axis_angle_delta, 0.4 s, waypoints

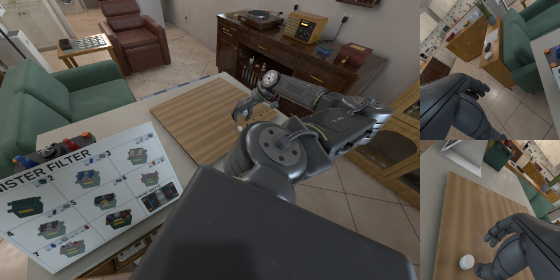R 189 -592 911, 0 0 -100, 87 50 0, 34, tips 13 16 104, 20 63 106, 6 63 106, -9 34 56, -18 33 50. L 514 242 1244, 0 0 -100, -100 0 0, 81, tips 13 10 103, 18 -89 104, 3 -90 105, -11 -90 102, -24 -88 86. Base. Head -63 52. Camera 85 -69 1408, 28 -55 -78, -89 -45 0

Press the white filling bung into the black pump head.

right position: -0.2 -0.1 -2.1; rotation: -0.97 -0.20 -0.14 0.9; gripper: 3.5; thumb: 0.0 0.0 0.0; ring: 0.0 0.0 0.0; little: 0.0 0.0 -0.1
left position: 0.0 0.0 0.0; rotation: -0.79 -0.61 0.00 0.1
base: 0.0 0.0 0.0
head: 0.1 0.0
